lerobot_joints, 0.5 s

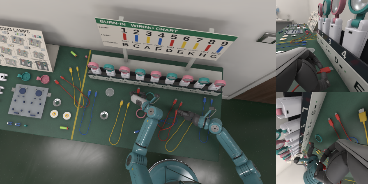R joints 42 7 -47 80 82 -41 114, 512 147 155, 7 93 36, 23 33 -92, 2, tips 19 34 107, 19 56 108, 6 45 63. L joints 32 18 -18 83 -26 -77 121, 619 373 33, 66 4 -75, 2 -100 -3, 4, tips 18 -33 106, 18 -60 108, 6 -44 67. Torso joints 297. Base. Camera 291 333 1357, 24 3 -97, 15 -99 1
{"right_j1.pos": 41.8, "right_j2.pos": 6.9, "right_j3.pos": -47.4, "right_j4.pos": 80.5, "right_j5.pos": 82.1, "right_j6.pos": -41.2, "right_j7.pos": 114.1, "right_grip.pos": 2, "right_thumb_x.pos": 18.8, "right_thumb_y.pos": 33.8, "right_thumb_z.pos": 107.0, "right_index_x.pos": 19.1, "right_index_y.pos": 56.1, "right_index_z.pos": 108.2, "right_middle_x.pos": 6.4, "right_middle_y.pos": 44.8, "right_middle_z.pos": 63.1, "left_j1.pos": 31.6, "left_j2.pos": 17.7, "left_j3.pos": -18.2, "left_j4.pos": 82.7, "left_j5.pos": -26.1, "left_j6.pos": -77.5, "left_j7.pos": 121.2, "left_grip.pos": 4, "left_thumb_x.pos": 18.3, "left_thumb_y.pos": -32.7, "left_thumb_z.pos": 106.3, "left_index_x.pos": 18.0, "left_index_y.pos": -59.6, "left_index_z.pos": 108.5, "left_middle_x.pos": 6.3, "left_middle_y.pos": -44.0, "left_middle_z.pos": 66.7, "t1.pos": 296.9, "forward.pos": 0.0, "left.pos": 0.0, "turn_left.pos": 0.0}

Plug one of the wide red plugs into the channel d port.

{"right_j1.pos": 40.8, "right_j2.pos": 3.0, "right_j3.pos": -47.3, "right_j4.pos": 75.3, "right_j5.pos": 78.2, "right_j6.pos": -37.3, "right_j7.pos": 124.6, "right_grip.pos": 0, "right_thumb_x.pos": 18.9, "right_thumb_y.pos": 37.9, "right_thumb_z.pos": 104.9, "right_index_x.pos": 19.1, "right_index_y.pos": 53.6, "right_index_z.pos": 106.2, "right_middle_x.pos": 6.3, "right_middle_y.pos": 44.7, "right_middle_z.pos": 63.2, "left_j1.pos": 31.5, "left_j2.pos": 17.7, "left_j3.pos": -18.2, "left_j4.pos": 82.7, "left_j5.pos": -26.1, "left_j6.pos": -77.4, "left_j7.pos": 121.2, "left_grip.pos": 2, "left_thumb_x.pos": 17.8, "left_thumb_y.pos": -34.2, "left_thumb_z.pos": 105.4, "left_index_x.pos": 18.3, "left_index_y.pos": -56.4, "left_index_z.pos": 107.2, "left_middle_x.pos": 6.3, "left_middle_y.pos": -44.1, "left_middle_z.pos": 66.3, "t1.pos": 296.9, "forward.pos": 0.0, "left.pos": 0.0, "turn_left.pos": 0.0}
